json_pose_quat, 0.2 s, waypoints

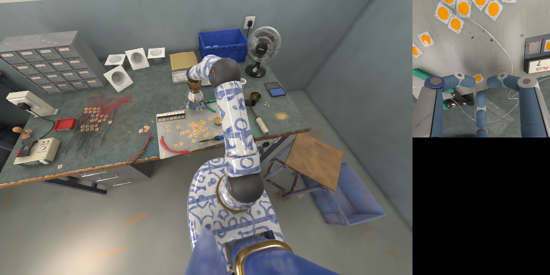R 619 64 780, 0 0 -100, 69 73 0, 23, tips 0 -20 133, 17 10 132, -17 10 132. Base. Camera 4 137 1480, 48 -11 -87, -22 -98 0
{"arm": {"position": [0.619, 0.064, 0.780], "rotation": [0.001, 0.369, 0.930, 0.000], "gripper": 0.023, "thumb": [0.000, -0.020, 0.133], "index": [0.017, 0.010, 0.132], "middle": [-0.017, 0.010, 0.132]}, "base": [0.000, 0.000, 0.000]}

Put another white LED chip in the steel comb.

{"arm": {"position": [0.622, 0.067, 0.779], "rotation": [0.000, 0.211, 0.978, 0.002], "gripper": 0.024, "thumb": [0.000, -0.020, 0.132], "index": [0.017, 0.010, 0.133]}}
